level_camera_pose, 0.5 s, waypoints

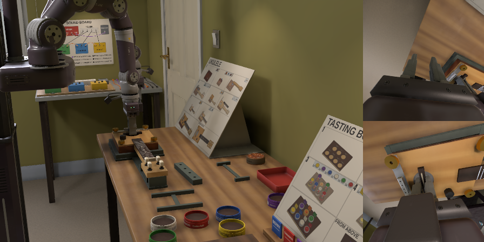R -212 481 1793, 0 100 0, 27 0 -96, 13. L -216 411 2022, 0 100 0, 51 0 -86, 34. Base. Camera 549, -1 24 97, 100 3 0
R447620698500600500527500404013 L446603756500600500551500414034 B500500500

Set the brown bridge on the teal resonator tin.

R447620698500600500527500404031
